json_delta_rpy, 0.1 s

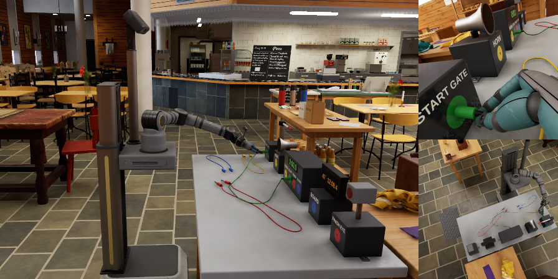R 657 116 44, 86 -1 -50, -1 -100 0, 0, tips 10 35 105, 14 46 106, 5 37 54. Base. Camera 203 -1855 588, 8 97 -23, 100 -8 2

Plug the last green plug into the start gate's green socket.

{"arm": {"grip": 0.16, "thumb": {"thumb_x": 0.0, "thumb_y": -7.5, "thumb_z": 0.7}, "index": {"index_x": -0.5, "index_y": 7.0, "index_z": 0.5}}}
